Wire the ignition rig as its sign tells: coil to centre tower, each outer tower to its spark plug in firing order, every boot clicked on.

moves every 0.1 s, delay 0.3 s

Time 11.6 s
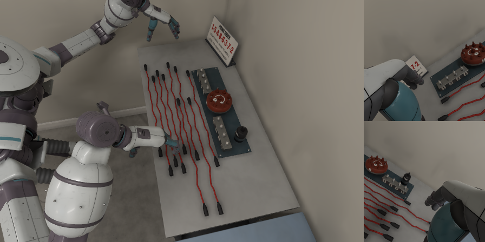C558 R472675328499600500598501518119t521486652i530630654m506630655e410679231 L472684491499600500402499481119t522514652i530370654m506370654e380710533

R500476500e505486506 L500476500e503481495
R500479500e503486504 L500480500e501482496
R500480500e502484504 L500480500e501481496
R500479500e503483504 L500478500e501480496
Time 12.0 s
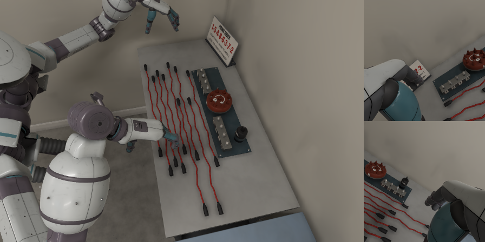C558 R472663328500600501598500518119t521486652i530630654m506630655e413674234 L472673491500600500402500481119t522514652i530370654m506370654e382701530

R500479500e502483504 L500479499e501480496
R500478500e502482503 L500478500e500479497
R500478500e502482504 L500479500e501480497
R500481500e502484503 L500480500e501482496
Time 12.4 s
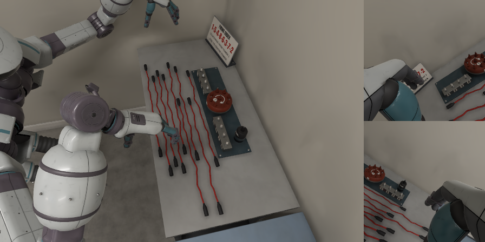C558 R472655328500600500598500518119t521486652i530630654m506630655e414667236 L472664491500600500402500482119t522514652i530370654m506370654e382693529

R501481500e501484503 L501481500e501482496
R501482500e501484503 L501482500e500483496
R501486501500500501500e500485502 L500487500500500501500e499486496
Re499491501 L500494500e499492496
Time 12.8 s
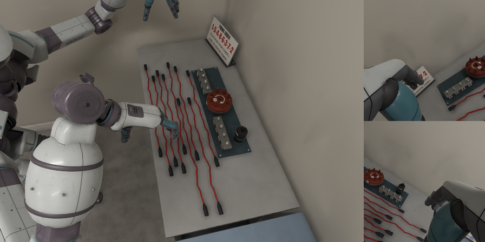C558 R472646328500600500598500518119t521486652i530630654m506630655e414660237 L472655491500600500402500481119t522514652i530370654m506370654e382686527

R501499500 L501500500e500499497
hold
hold
hold
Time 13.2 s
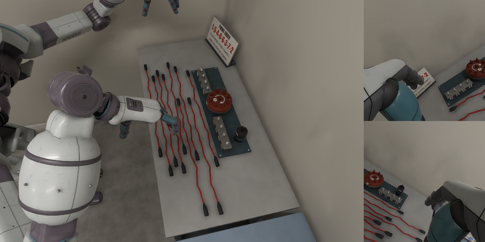C558 R472642328499600500598501518119t521486652i530630654m506630655e414656237 L472652491499600500402499481119t522514652i530370654m506370654e382682526

hold
Lm500501500
R500500500 Li498500500m500518500
Li495500500m500549485
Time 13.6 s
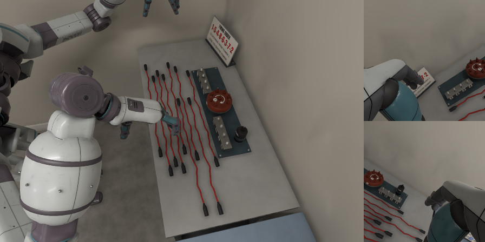C558 R473643328499600500598501518119t521486652i530630654m506630655e414656237 L472652491499600500402499481119t522514652i530370654m506370654e382682526

Li493500499m502566457
Li494500499m503551443
Lm503523458
hold
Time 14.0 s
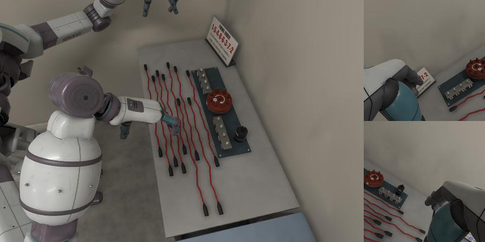C558 R473643328499600500598501518119t521486652i530630654m506630655e414656237 L472652491499600500402499481097t522514652i525371653m506423636e382682526

Lm500501494
hold
Lm500500499
Ri499500500m500492500
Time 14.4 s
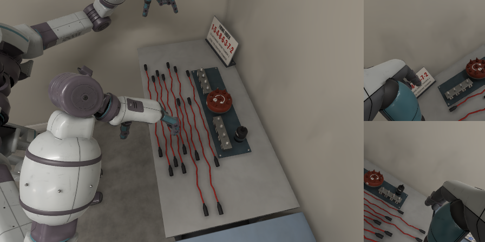C558 R473643328499600500598501518119t521486652i530630654m506630655e414656237 L472652491499600500402499481085t522514652i522371653m509446593e382682526

Ri496500500m500468494
Ri493500499m501439471
Ri493500499m502438446
Rm502464453
Rm501488475
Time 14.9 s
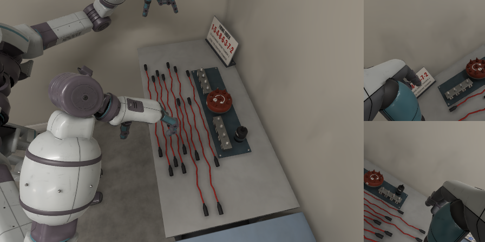C558 R473643328499600500598500518111t521486652i527629654m506606651e414656237 L472652491499600500402499481085t522514652i522371653m509446593e382682526

Rm501497491
Rm501499493
hold
hold
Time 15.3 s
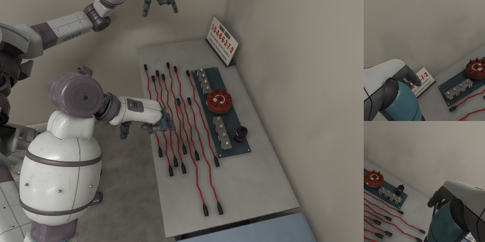C558 R473643328499600500598500518086t521486652i521629653m508555599e414656237 L472652491499600500402499481085t522514652i522371653m509446593e382682526

B499496504
B499490511
B498483519
L500499498 B497477525
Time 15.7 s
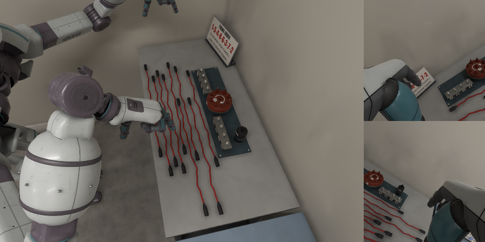C558 R473643328499600500598500518085t521486652i521629653m509555593e414656237 L472652491499600500402499481085t522514652i522371653m509446593e382682526

B496472530
B496468534
B496465537
B496463539
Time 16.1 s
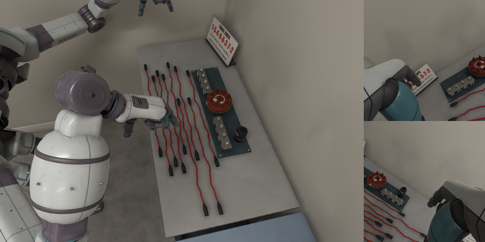C558 R476643330499600500597501524085t521486652i521629653m509555593e421656237 L466652493499600499403499476085t522514652i522371653m509446593e376682523

B496463540
B496465538
B496468535
B497472530
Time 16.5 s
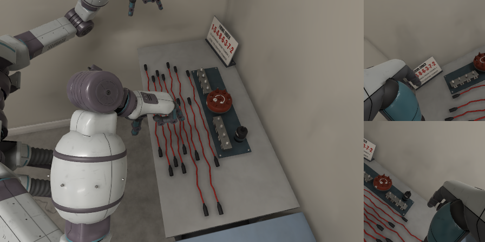C558 R482643334499600500593501536085t521486652i521629653m509555593e440656235 L451652495500600499407499464085t522514652i522371653m509446593e357682513

B498477525
B498483519
B498489512
hold
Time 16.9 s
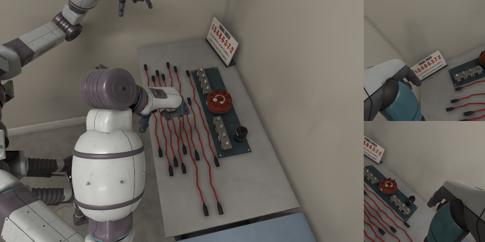C558 R485643338499600500590501543085t521486652i521629653m509555593e451656236 L442652495500600500410500456085t522514652i522371653m509446593e347682507

hold
hold
hold
hold
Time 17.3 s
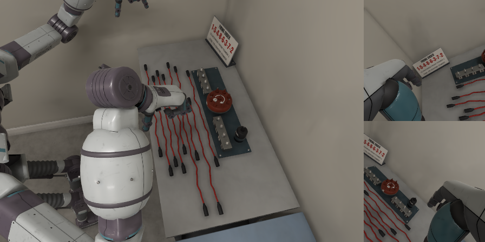C558 R486643339499600500589500546085t521486652i521629653m509555593e457656236 L439652495500600500411500454085t522514652i522371653m509446593e343682503

hold
hold
hold
hold
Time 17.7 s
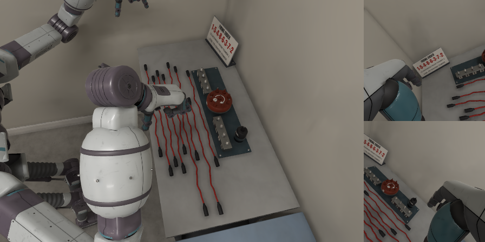C558 R486643339499600500589501546085t521486652i521629653m509555593e456656236 L439652496500600499411499454085t522514652i522371653m509446593e343682503

hold
hold
hold
hold
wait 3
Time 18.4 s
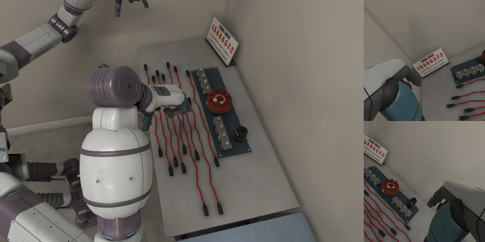C558 R486643339499600500589500546085t521486652i521629653m509555593e456656236 L439652496500600499411499454085t522514652i522371653m509446593e343682503

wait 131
R500501501501500500500
R500502503502501501500
R499503505503502502500
R498504507504502502500e499500499
R498505510506502503500e498501497
R498506511507503504500e498502497
R497507513508504505500e499503499
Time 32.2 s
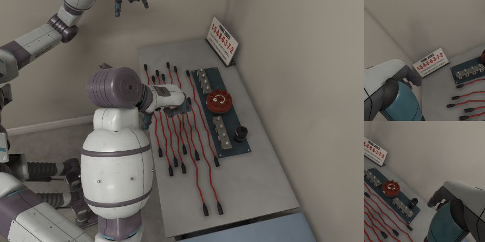C558 R486644342497600504590501544085t521486652i521629653m509555593e456657236 L439652496500600499411499454085t522514652i522371653m509446593e343682503

R496508515509505506500e498503497
R496509517511506507500e497505495
R495509518512506508500e497504496
R494509519513507509500e497505496
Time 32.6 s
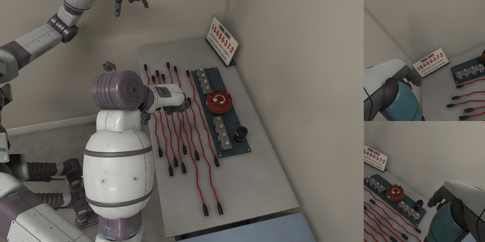C558 R484646347491598515592502539085t521486652i521629653m509555593e456658235 L439652496500600499411499454085t522514652i522371653m509446593e343682503

R493509520514508511500e496504495
R493510521514508512500e496505494
R492510521515509514500e495505493
R491509522516510515500e495506493
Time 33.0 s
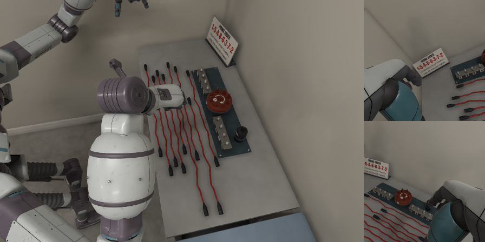C558 R481650356481592534595509530085t521486652i521629653m509555593e455660233 L439652496500600499411499454085t522514652i522371653m509446593e343682503

R491508522517511517500e494505492
R490509522517511519500e495507494
R491507521517512521500e495507494
R491508520517512522500e494506493
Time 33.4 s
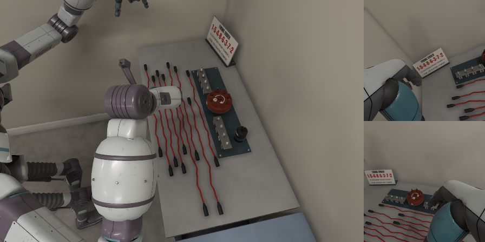C558 R477653366469577556595524520085t521486652i521629653m509555593e453662231 L439652496500600499411499454085t522514652i522371653m509446593e343682503

R491507519517513524500e493505492
R491506518517513526500e493505492
R492506517516514529500e494505493
R493506515516514531500e493505491
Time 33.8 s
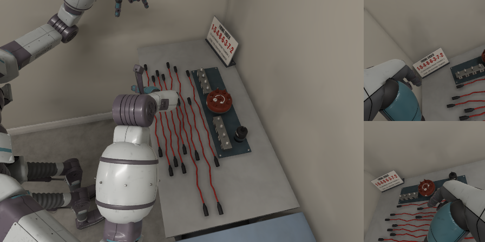C558 R473655376460549577586550512085t521486652i521629653m509555593e451665228 L439652496500600499411499454085t522514652i522371653m509446593e343682503

R495505513516515532500e492505490
R496506511515515533500e492506490
R497507509514514535500e493506492
R498508507514514536500e493506493
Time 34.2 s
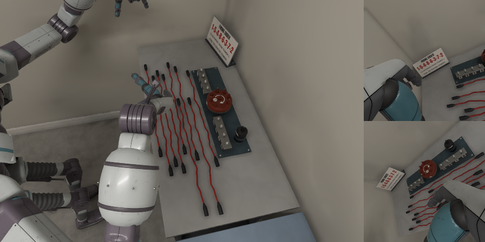C558 R470656383465513593559580512085t521486652i521629653m509555593e448667225 L439652496500600499411499454085t522514652i522371653m509446593e343682503

R500508505514514538500e492505491
R501509503513514539500e492504491
R503510501513514540500e492504493
R503513500512513540500e492504492
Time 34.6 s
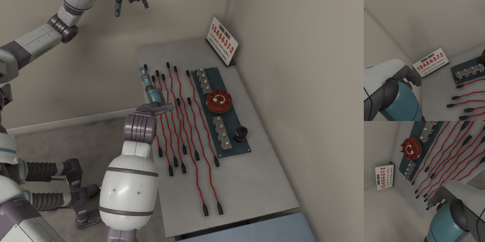C558 R470657387483484597522596519085t521486652i521629653m509555593e446668223 L439652496500600499411499454085t522514652i522371653m509446593e343682503

R504514498512512541500e492503492
R505515497512512541500
R505516495512512541500
R505518494513511541500
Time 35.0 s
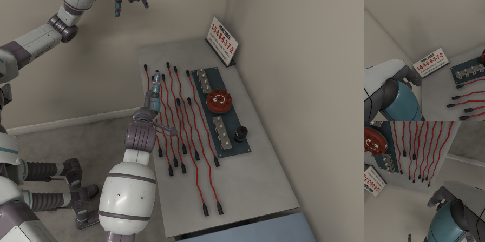C558 R473661387522466592467586539085t521486652i521629653m509555593e442670219 L439652496500600499411499454085t522514652i522371653m509446593e343682503

R505519493513510541500
R505520492512510540500
R504519491512510539500
R503519491513509538500
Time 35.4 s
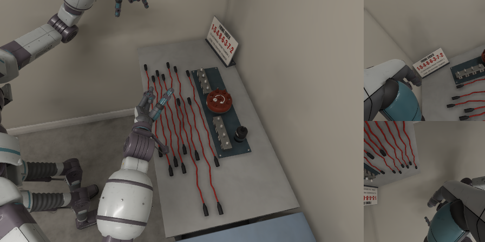C558 R477669384555475579434546560085t521486652i521629653m509555593e439672215 L439652496500600499411499454085t522514652i522371653m509446593e343682503

R503520491514509538500e492508493
R504521490514509536500e493503494
R503518489514509534500e493500494
R502519489514508533500e493501493
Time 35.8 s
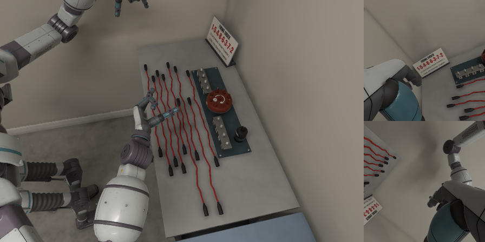C558 R480679379574500568433494574085t521486652i521629653m509555593e436672212 L439652496500600499411499454085t522514652i522371653m509446593e343682503

R503518488514508532500e494500495
R503518488514508530500e494500495
R503517487513508528500e494500496
R502516487513508525500e494500495
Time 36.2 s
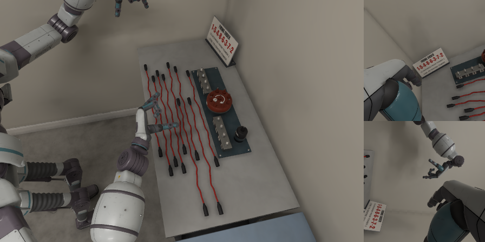C558 R481686375576521561452456576085t521486652i521629653m509555593e434672211 L439652496500600499411499454085t522514652i522371653m509446593e343682503

R502515488513508524500e495501496
R502513488513508522500e495500496
R503513488512507520500e496499497
R503512488511507518500
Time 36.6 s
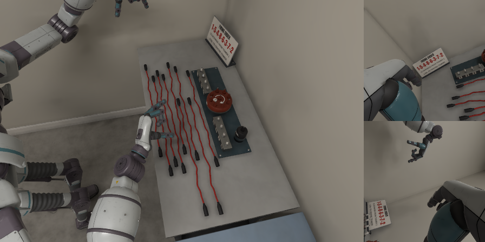C558 R482695369570541558488426567085t521486652i521629653m509555593e431672208 L439652496500600499411499454085t522514652i522371653m509446593e343682503

R502512489510507516500
R502510489509507515500
R501509490509506513500
R501507491508505511500
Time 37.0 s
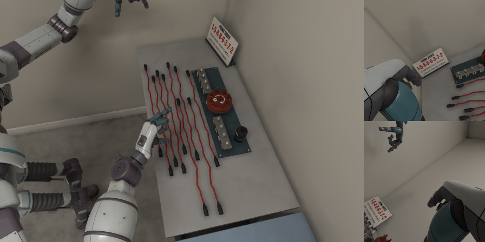C558 R483700364564550559513418555085t521486652i521629653m509555593e429672207 L439652496500600499411499454085t522514652i522371653m509446593e343682503

R501507493506504509500
R501505494505504507500
R501505495504503506500
R501504496503502504500
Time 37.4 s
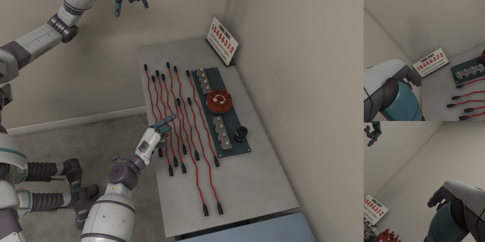C558 R483703360559554560532416543085t521486652i521629653m509555593e428672205 L439652496500600499411499454085t522514652i522371653m509446593e343682503

R501502498502502503500
R500501499
hold
hold
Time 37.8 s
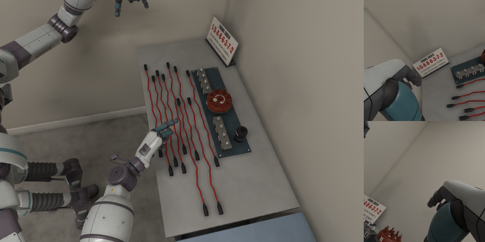C558 R483705358557555561541417537085t521486652i521629653m509555593e427672205 L439652496500600499411499454085t522514652i522371653m509446593e343682503

hold
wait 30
R506501496496503503500t500502501i500491502 L502507488501495500500t500498501i500509502e494494503
R512503491492506506500t500505501i500488502 L504517476502489501500t500495501i500513502e490488506
R513505488488510510500t500508501i500487501 L506532471504481502500t500492501i500514501e489485507
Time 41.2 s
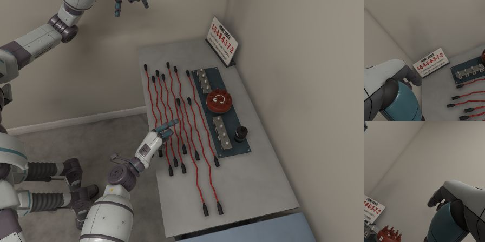C558 R483705358557555561542417536085t521486652i521629653m509555593e427672205 L439652496500600499411499454085t522514652i522371653m509446593e343682503

R509508487485512512500t500510501i500489500 L508544474505476502500t500490501i500511500e492485506
R504509490484513512500t500511501i500490500 L509549481505475503500t500488501i500510500e498482504
R499510493485512512500i500494500 L509547486504477504500i500510498e505480502
R496510494485512512500i500495500e520503518 L509548489504480505500i500510492e508477501
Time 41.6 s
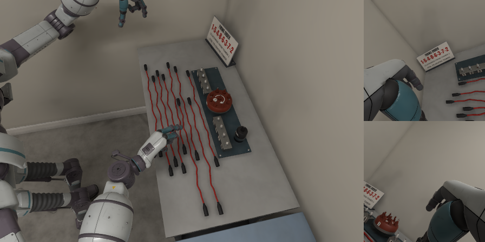C558 R488708353556570544556429542070t521493653i522613654m509555593e428670205 L441664486497600504425500434070t522507653i522387654m509446593e339677506

R494510494483513513500t500502498 L510555489505484506500t499498498i501510487e511480499
R493511495482514514500t500506499 L511560489505491507500t500495499i503509484e512482498
R493513496481515514500t500509499 L512564489505503508500t500492499i503509489e508480499
R493513496481515514500t500506500i501492500m500500499 L510563492505515508500t500492498i502509495e500488501
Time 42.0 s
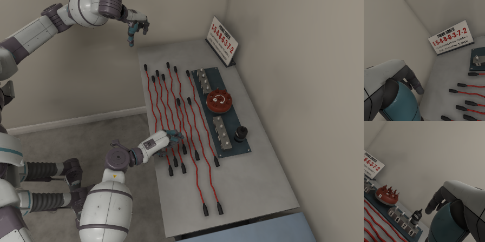C558 R486713349548586517574449544058t522502654i522606654m509555593e436671212 L444685481487599509448501415053t522497654i522402646m509446593e342668506

R492513496481516514500t500501500i500499500m500500501 L508558493505524507500t500491492i501509499e493503502
R491514496481516514500t500501500m500500501 L506553494504528505500t502489484i501510500e486513504
R491516496481516514500i499504500 L505548495504530504500t502489483i500505500e482520504
R489524494484514512500 L504547497504531503500t502490488i501505500
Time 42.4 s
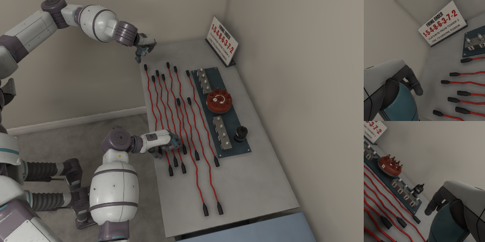C558 R483719346533594490588474538047t522510653i522601654m509555592e445675223 L448708478478596518439501421038t522488652i525413635m509446593e344663506

R486535490489509507500i500501500 L505546498504531502500t501490495i501504500
R486543487494505503500 L504545500504529501500t500491499
R493540488498502501500e493513494 L503540501503523501500t500493500
R501532493e494507494 L503534504501515500500t500493500
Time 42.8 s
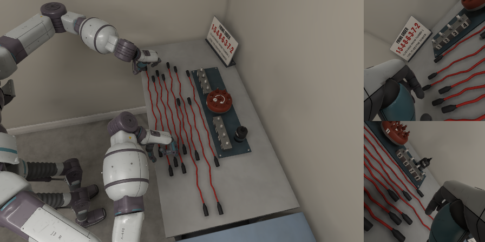C558 R478727342511592463597498523048t522511653i521605654m509555593e456680241 L450728477482593533412500452020t524473634i526421635m509446593e339670507

R506523497 L503525505t500497500
R506515500 L502516505t500497500
L501507503t500497500
R501501500 Lt500499499i500502499
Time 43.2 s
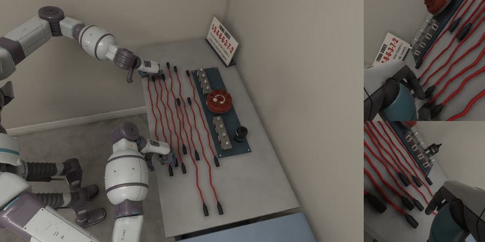C558 R476743338509591460598500521049t522511653i521605655m509555593e454686240 L452745478491591540402500479008t524463634i527424635m509446593e332676508

L500499499i499500500
Lt500499500
hold
hold
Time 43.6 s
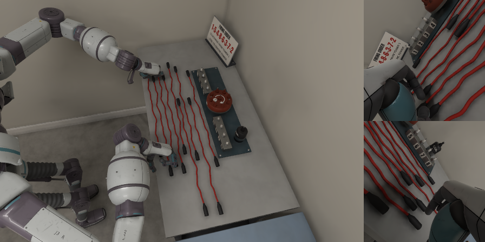C558 R477745338509591460598500521049t522511653i521605655m509555593e454687240 L452747479491592539402500479006t524461633i527424635m509446593e331677508

R500507500
R500516501
R500520501500501500500
R500518500
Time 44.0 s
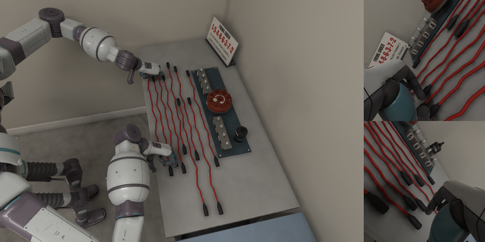C558 R477745338509591460598500521049t522511653i521605655m509555593e453687240 L452747479492592539402500479005t524460633i526424635m509446593e331677507

R500515500
R500512499
R495507499
R488503497e499499498
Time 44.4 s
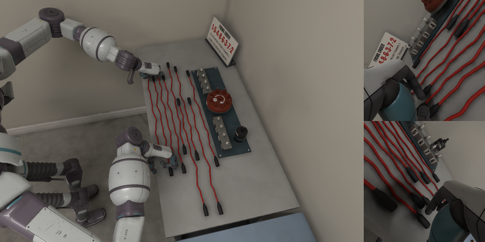C558 R477752338508591460598500520049t522511653i521605655m509555593e453690240 L452747479492592539402500479005t524460633i526424635m509446593e331677507

R482500497
R479500496
R479501496
R482499496
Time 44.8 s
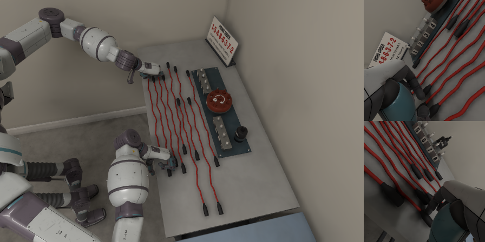C558 R474755337508591460598500520049t522511653i521605654m509555593e452691240 L452747479492592539402500479005t524460633i526424635m509446593e331677507

R489492498
R497483499
R501484500500500501500
R501492500
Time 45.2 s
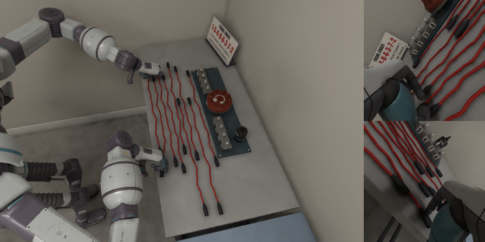C558 R465754336509591460598500520049t522511653i521605654m509555593e451692239 L452747479492592539402500479005t524460633i526424635m509446593e331677507

hold
hold
R502501502500502500500t500501500i500498500 L500511501501501500500
R504502503500504500500t500504495i500495493 L501521501e501506499
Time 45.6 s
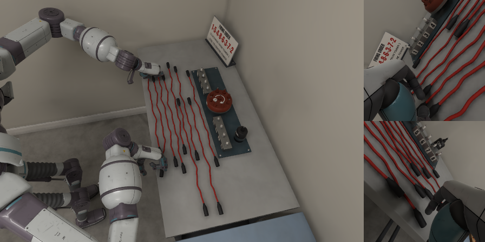C558 R465750336508591460598500520049t522511653i521605654m509555593e451691238 L452747479492592539402500479005t524460633i526424635m509446593e331677507

R506503504500506500500t501508488i501492488e505504511 L501519501
R508503505499508500500t502511482i502492484e508502513
R508503505500509500500t502508486i503492488e507504514
R508504505500509500500t501508492i502491493e505506514
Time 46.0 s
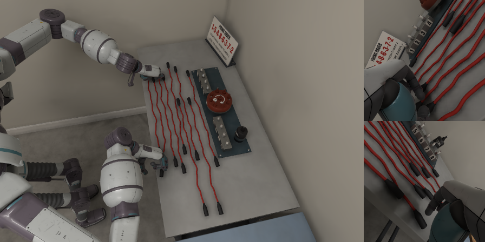C558 R467750337506591460599500515040t522516648i522598647m509555593e452692241 L453753479492591540402500480005t524460633i526424635m509446593e332679507

R508504504500508500500t500509497i501491497e506501513
R508504505500508500500t500509499i501494499e510493514
R507504504499507499500i500495500e511489513
R506502504499506499500t500505500i500496500e511487512
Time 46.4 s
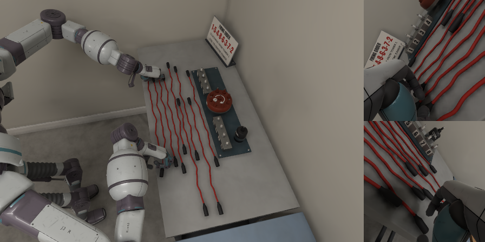C558 R470751338501591459600501504024t524527634i525588635m509555593e454693245 L453752479492591540402500480005t524460633i526424635m509446593e332679507

R505501503500505500500t500499500i500496500e508488509
R504503502500505500500t501500500i500497500e506493507 L499502500
R503509501t500501500e503498504 L500509500
R500516500t500499500i500500501 L500518500
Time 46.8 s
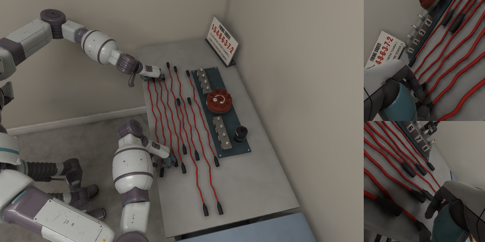C558 R472753340497591459600500493012t524535633i526581635m509555593e459689252 L453753479492591540402500480005t524460633i526424635m509446593e332679507

R500516500t500503499i501496499m500500498 L500518500
R500512500t500501500i500499500m499500500 L501512500
R500507500i500499499 L500506500
Rt500501500i500502500m500500501
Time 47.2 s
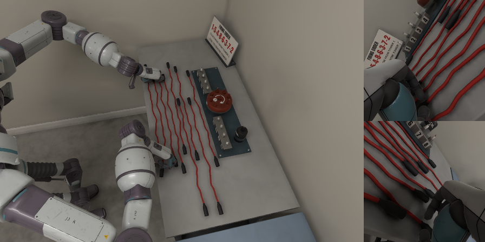C558 R473758340496591459600500491012t524535633i526579635m509555593e460689253 L453758480492591540402500480005t524460633i526424635m509446593e332682506

Ri500502501
hold
Ri499502502 L500502500
Rt500503500i500499501 Lt500497500i500503500
